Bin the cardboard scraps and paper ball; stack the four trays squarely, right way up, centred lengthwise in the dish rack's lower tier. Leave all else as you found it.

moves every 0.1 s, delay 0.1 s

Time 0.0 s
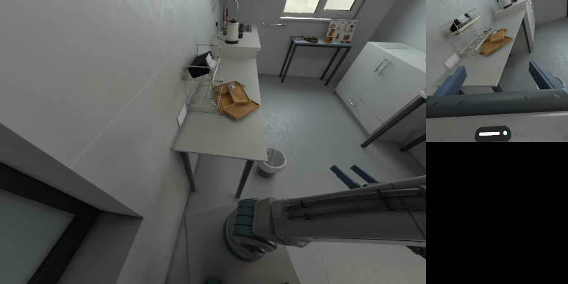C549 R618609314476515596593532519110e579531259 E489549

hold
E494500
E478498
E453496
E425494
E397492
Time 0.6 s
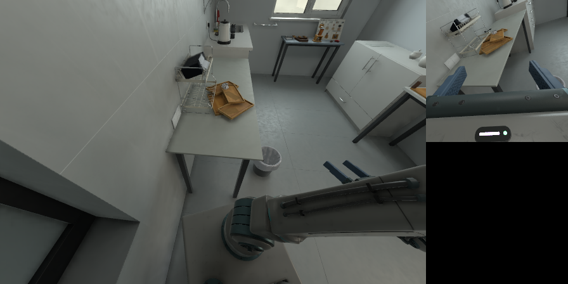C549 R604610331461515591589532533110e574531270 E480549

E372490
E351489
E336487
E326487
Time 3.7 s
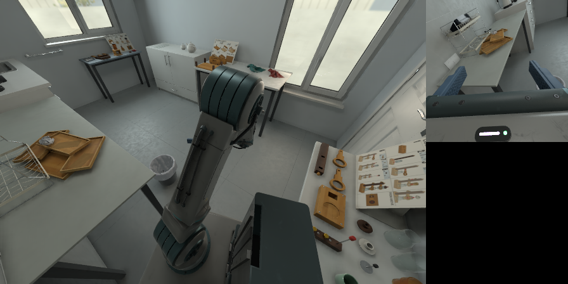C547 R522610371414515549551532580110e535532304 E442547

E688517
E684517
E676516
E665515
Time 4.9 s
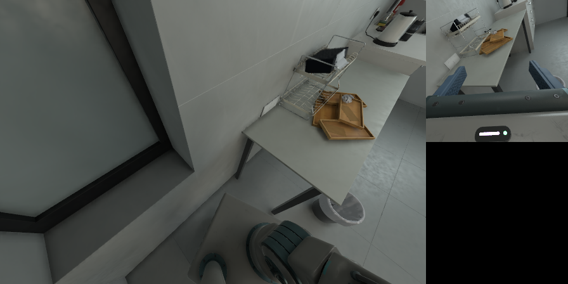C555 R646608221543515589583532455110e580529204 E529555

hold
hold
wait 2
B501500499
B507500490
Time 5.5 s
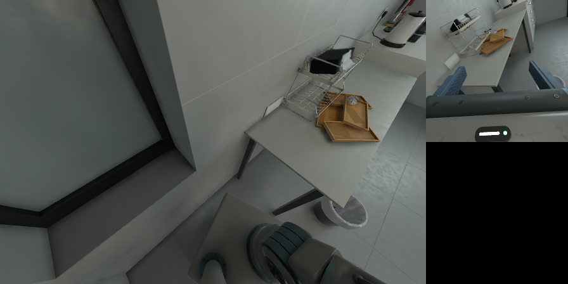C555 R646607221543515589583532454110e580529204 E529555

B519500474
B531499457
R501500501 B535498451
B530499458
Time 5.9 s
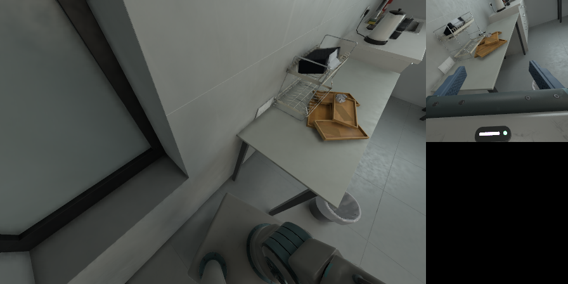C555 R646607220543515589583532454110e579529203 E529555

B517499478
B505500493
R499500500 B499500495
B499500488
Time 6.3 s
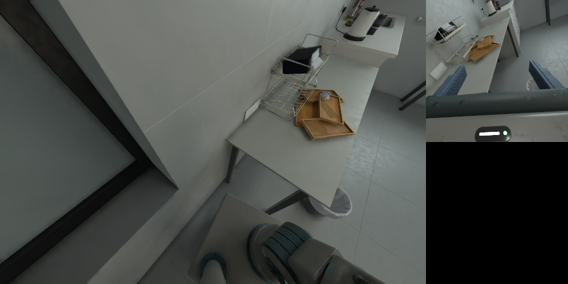C555 R646608221543515589583532454110e580529204 E529555

B500500478
R500500500 B500500469
B500500462
R500500499 B500500457
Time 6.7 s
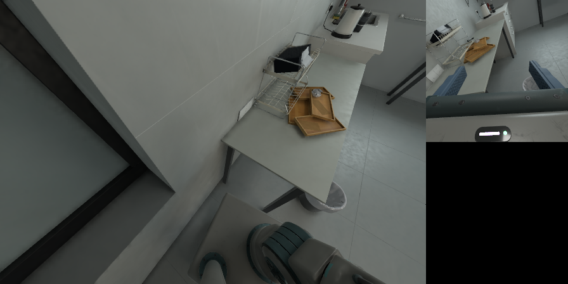C555 R646608221543515589583532454110e580529205 E529555

B500500451
R500500499 B500500445
B500500439
B500500435
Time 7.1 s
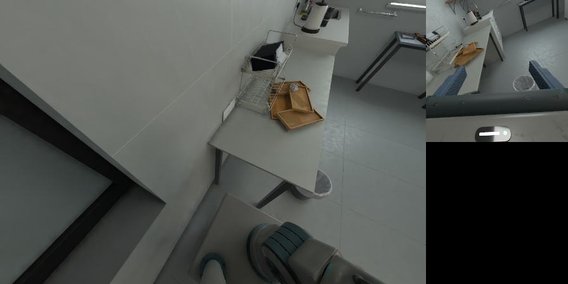C555 R646608220543515589583532454110e580529205 E529555

B500500430
B500500426
B500500421
B500500418
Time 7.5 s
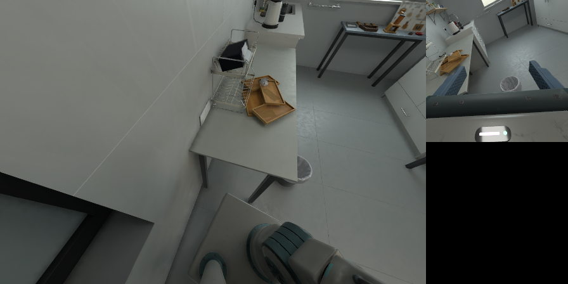C555 R646608220543515589583532454110e581529205 E529555

B500500415
B500500414
B500500412
B500500411
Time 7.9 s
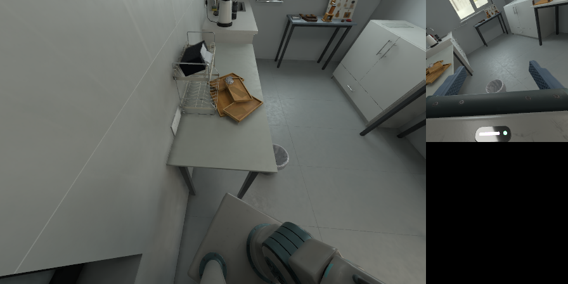C555 R646608220543515589583532454110e581529205 E529555

B500500410
B500500411
B500500411
B500500413
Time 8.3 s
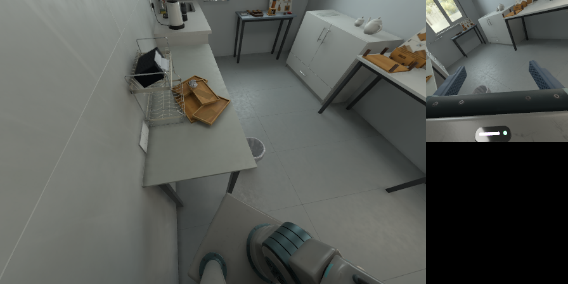C555 R646608220543515589583532454110e580529204 E529555

B500500415
B500500418
B500500421
B500500425
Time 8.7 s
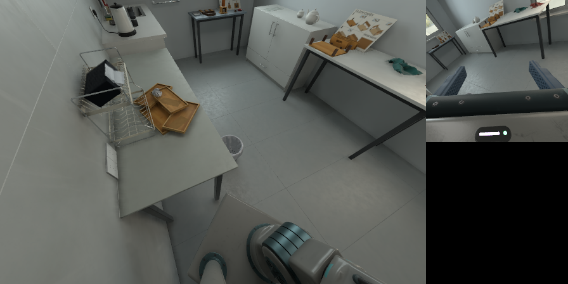C555 R646608220543515589583532454110e580529204 E529555

B500500430
B500500435
B500500440
B500500445
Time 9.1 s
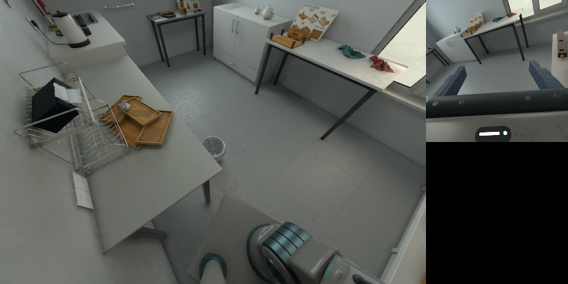C555 R646608220543515589583532454110e580529204 E529555

B500500451
B500500458
B500500465
B500500471
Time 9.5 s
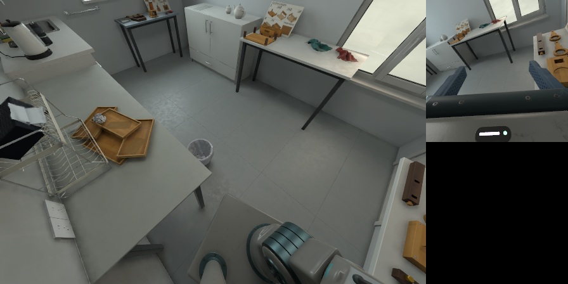C555 R646608220543515589583532454110e580529204 E529555

R500500501 B500500478
B500500485
B500500493
B501500499
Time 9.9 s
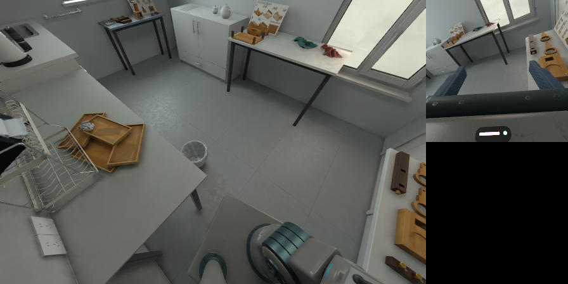C555 R646608221543515589583532454110e580529204 E529555

B504500503
B509500505
B515500507
B519500510
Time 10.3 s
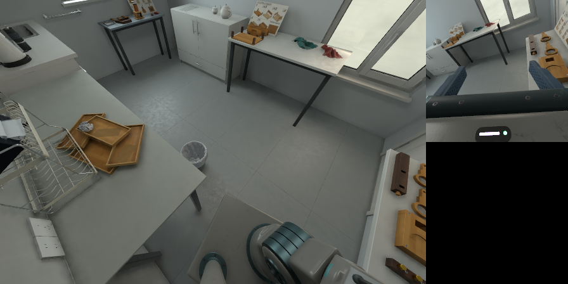C555 R646608221543515589583532454110e580529204 E529555

B524500512
B528500514
B533500515
B537500518
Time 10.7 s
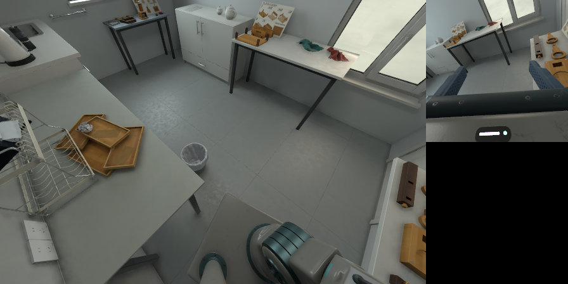C555 R646608221543515589583532454110e580529204 E529555

B541501520
R500500502 B545501522
B549501522
B553501523
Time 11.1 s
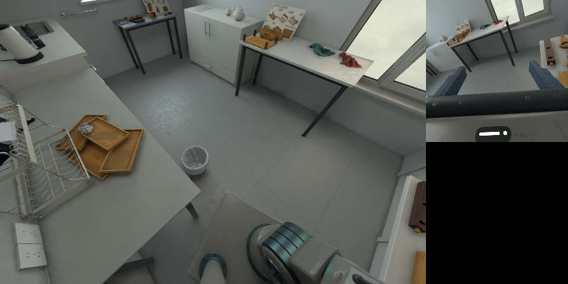C555 R646608221543515589583532454110e580529204 E529555

B556501526
B559502528
B562502528
B565502529
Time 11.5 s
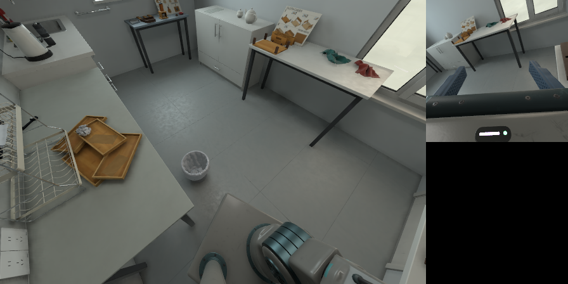C555 R646608221543515589583532454110e578529201 E529555

B568502529
B571502531
B573502532
B574502533
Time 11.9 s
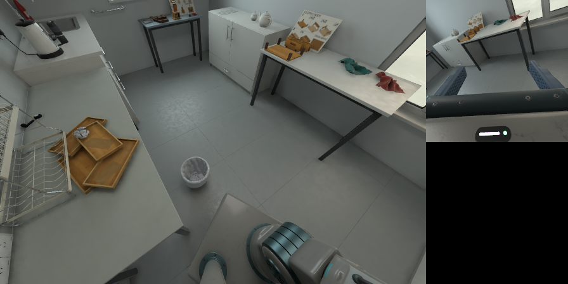C555 R646608221543515589583532454110e578529200 E529555

B575503535
B576503535
B578503535
B579502533
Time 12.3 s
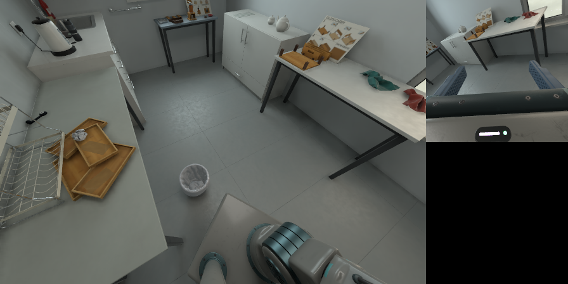C555 R646608221543515589583532454110e577529200 E529555

B579503535
B578503536
B578503536
B578502533
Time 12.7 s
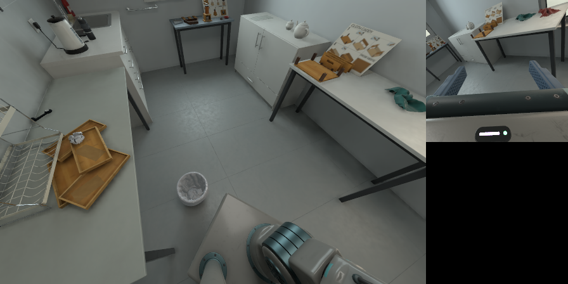C555 R646608221543515589583532454110e580529204 E529555

B577502534
B576503535
B575503535
B573502532
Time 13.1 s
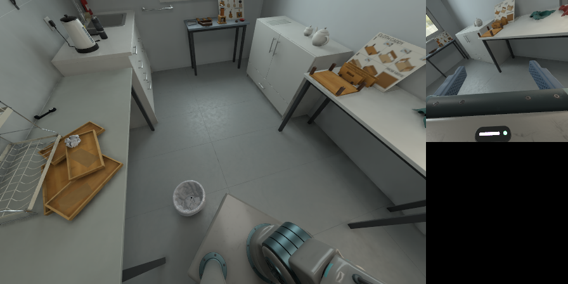C555 R646608221543515589583532454110e578529200 E529555

B571502530
B569502531
B566502531
B563502528
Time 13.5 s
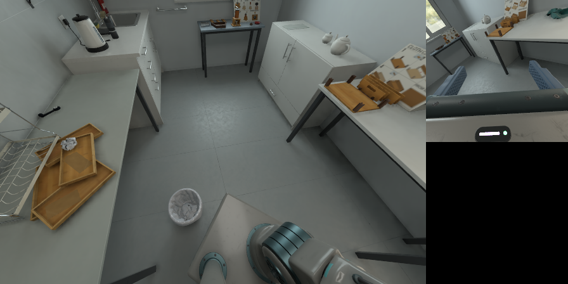C555 R646608221543515589583532454110e578529201 E529555

B560502527
B558502525
B554502523
B550501521
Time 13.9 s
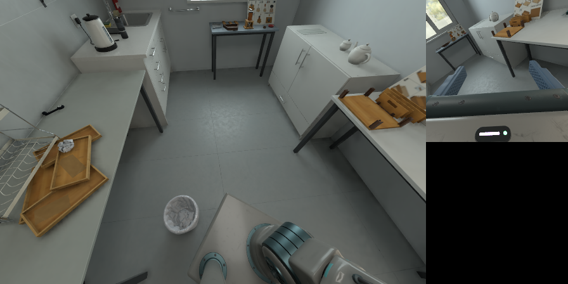C555 R646608221543515589583532454110e580529204 E529555

B546501520
B543501519
B539501518
R500499499 B534501515
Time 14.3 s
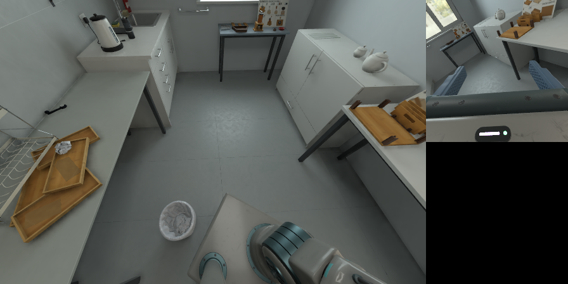C555 R646608221543515589583532454110e579529202 E529555

B530501512
B525501511
B521501508
B516501506
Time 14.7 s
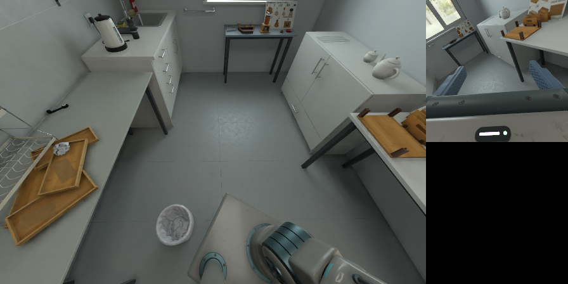C555 R646607221543515589583532454110e580529204 E529555

B511501505
B506501503
hold
hold
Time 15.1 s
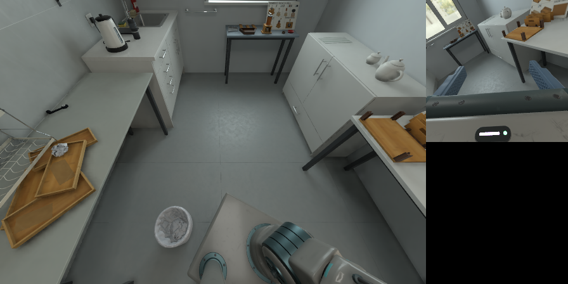C555 R646607221543515589583532454110e580529204 E529555

hold
hold
B500500500
B502500502
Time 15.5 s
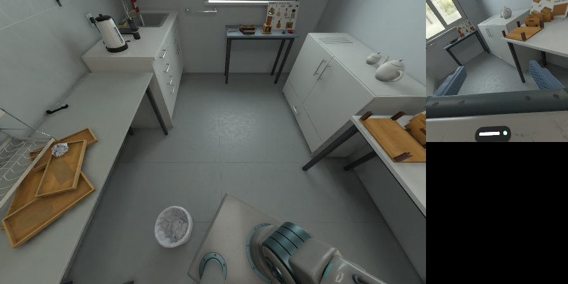C555 R646607221543515589583532454110e580529204 E529555

B505500506
B510500513
B514500519
B519500525
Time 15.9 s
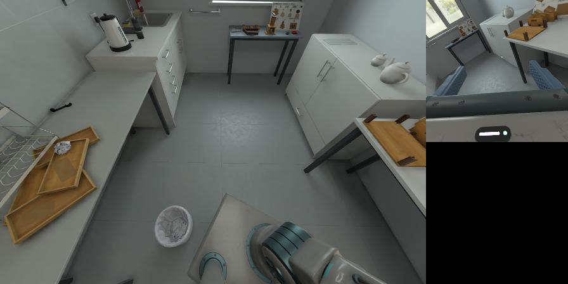C555 R646607221543515589583532454110e579529203 E529555

R500500501 B523501530
B527501535
B531501540
B535501544
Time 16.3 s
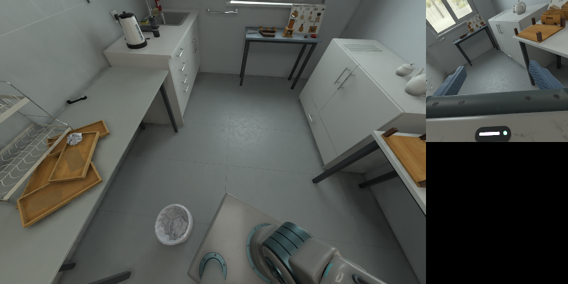C555 R646607221543515589583532454110e580529204 E529555

B539502552
B542502558
R500500501 B546502563
B549503567
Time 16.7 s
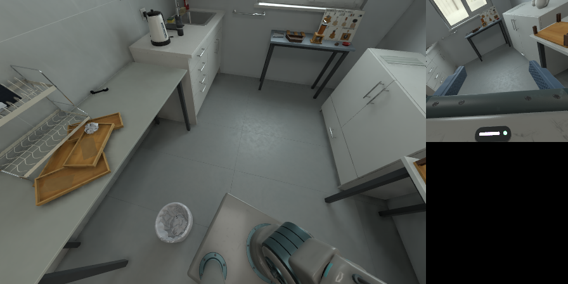C555 R646607221543515589583532454110e578529201 E529555

B551503573
B554504576
B556504578
R500500501 B558504581
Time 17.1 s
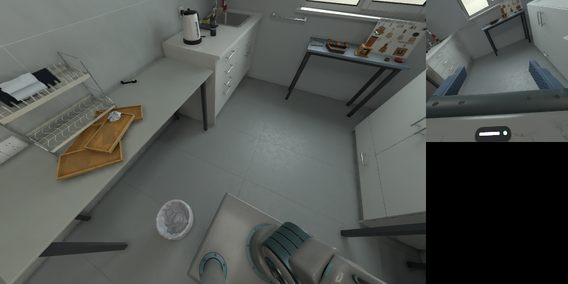C555 R646607221543515589583532454110e580529204 E529555

B560505583
B562505586
B563505587
R500500501 B563506587
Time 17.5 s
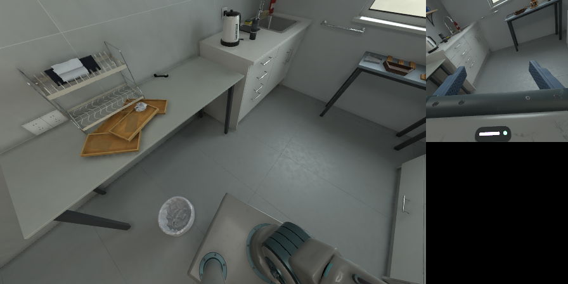C555 R646608221543515589583532454110e577529200 E529555

B563506589
B563506589
B564506586
B563506586
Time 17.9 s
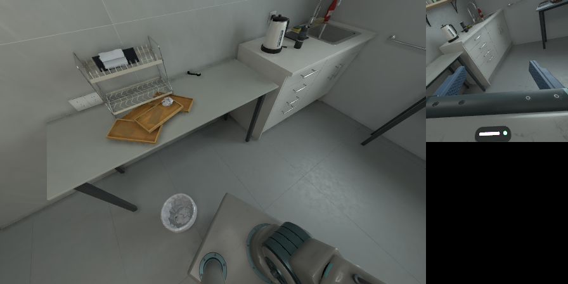C555 R646608221543515589583532454110e577529200 E529555

B562506585
B561506583
R499499500 B560505580
B558505577
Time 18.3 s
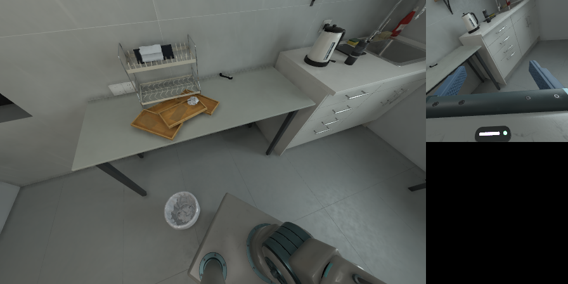C555 R646608221543515589583532454110e580529204 E529555

B556505574
B554504571
B551504566
B548503562
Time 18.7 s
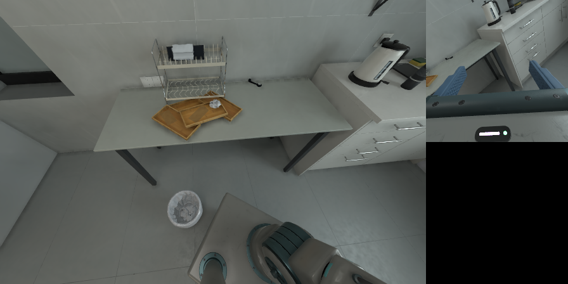C555 R646607221543515589583532454110e580529204 E529555

B545503559
B542503553
R500500499 B538502550
B534502543
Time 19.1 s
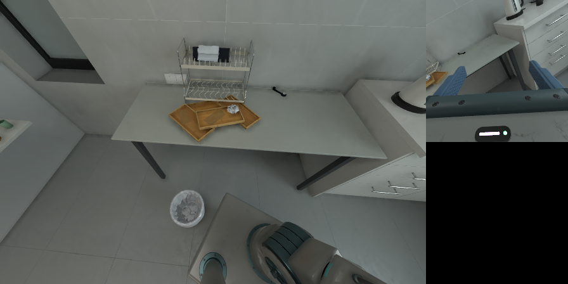C555 R646607221543515589583532454110e580529204 E529555

B530501537
B527501532
B523501525
B518501521
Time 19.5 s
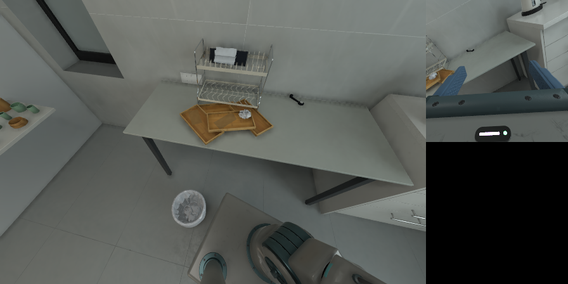C555 R646607221543515589583532454110e579529203 E529555

R499500499 B513500515
B509500511
B505500507
hold
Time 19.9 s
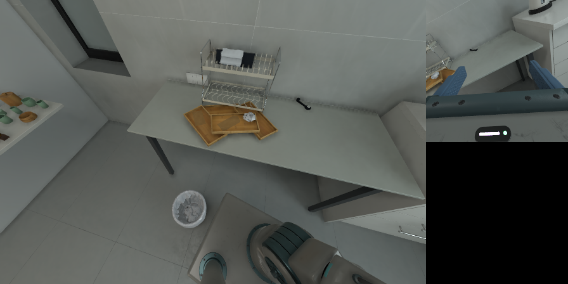C555 R646607221543515589583532454110e580529204 E529555

hold
hold
hold
B500500500
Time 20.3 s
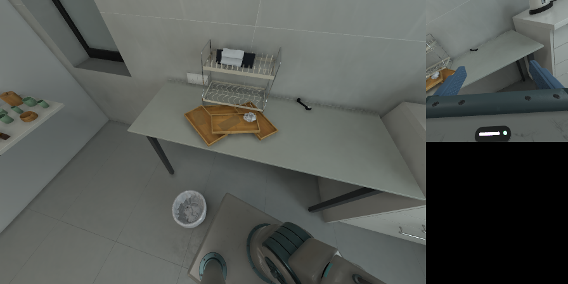C555 R646607221543515589583532454110e580529204 E529555

R500501502
R502502507498498501500
R504504514496496503500
R505507522493495504500
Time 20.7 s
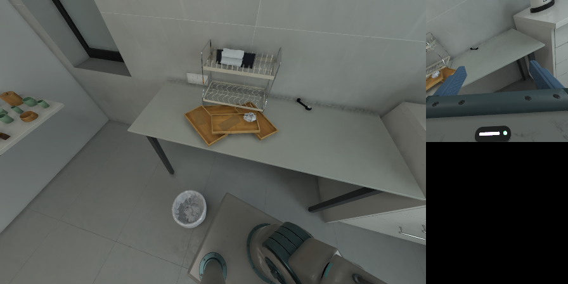C555 R647609225540519590584533456110e581529205 E529555

R505510529491494505500
R505512536489492505500e502494518
R505514542486490505500e501493520
R504516546483490504500e501492525
